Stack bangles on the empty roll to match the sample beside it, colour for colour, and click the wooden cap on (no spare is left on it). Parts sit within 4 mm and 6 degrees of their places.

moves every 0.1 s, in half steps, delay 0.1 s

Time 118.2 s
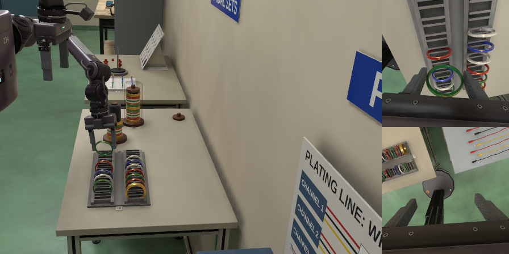C522 R420581519500600500495500400110e368515463 L427684627516597484598483495068e371586687

L495472570528518484500
L494478572528518484500
L494480572530520485500
L495482570530520485500
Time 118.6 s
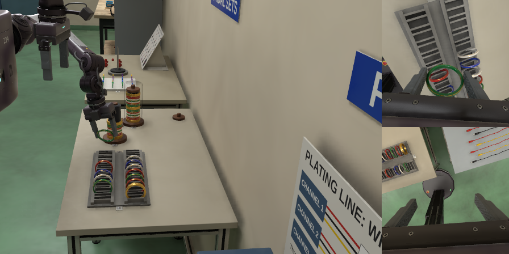C522 R420581519500600500495500400110e368515463 L427679643526597502594475476068e362579689

L496482572528518484500
L495482573528518484500e446468497
L494482572528520484500e444472496
L495482570528520484500
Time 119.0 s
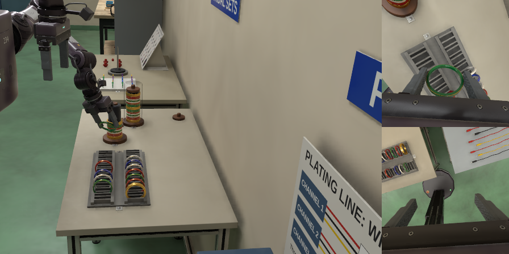C522 R420581519500600500495500400110e368515463 L426675659538591518586473457068e351572689

L495482570528520484500
L495480570528520484500
L495480570528520484500
L495482570528520484500
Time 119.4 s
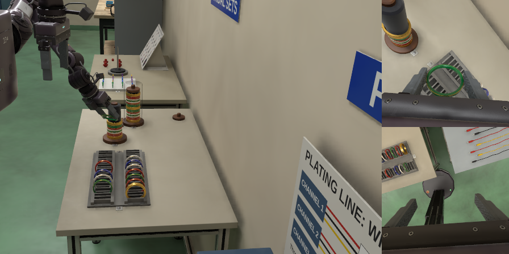C522 R420581519500600500495500400110e368515463 L425671675552580530575475439068e341564686

L495482570528520484500
L495482570529520483500
L495484573529520483500
L494486572528518484500
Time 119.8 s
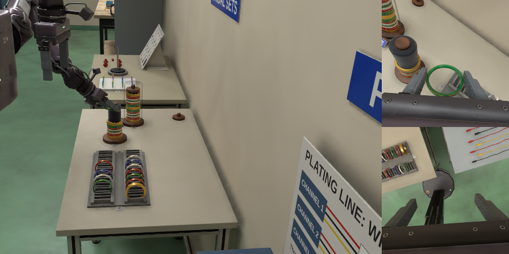C522 R420581519500600500495500400110e368515463 L424668691565566537562482423068e339558685

L495488567528518484500e511520506
L496492563527518486500e517526508
L495496557524516486500e522528510
L494500549520514488500
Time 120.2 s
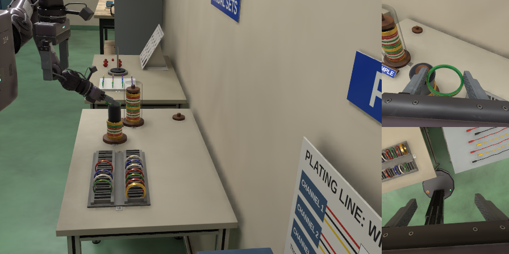C522 R420581519500600500495500400110e368515463 L423666707577551539549493413068e341560686

L495500542519512489500
L497502536513508493500
L496502530
L496500517501500498500
